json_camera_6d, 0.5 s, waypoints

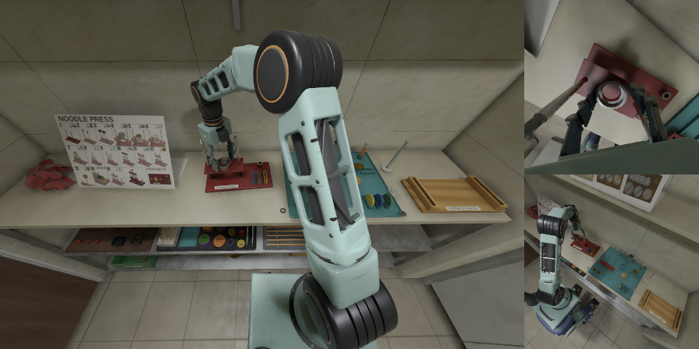R -158 -55 713, 1 66 75, 65 -57 49, 74. Base. Camera 616, 0 -65 -76
{"arm": {"position": [-0.158, -0.055, 0.713], "rotation": [-0.757, -0.489, 0.434, 0.654, -0.573, 0.494], "gripper": 0.074}, "base": [0.000, 0.000, 0.000]}

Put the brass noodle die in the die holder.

{"arm": {"position": [-0.146, -0.098, 0.699], "rotation": [-0.732, -0.508, 0.454, 0.681, -0.557, 0.475], "gripper": 0.063}, "base": [0.000, 0.000, 0.000]}
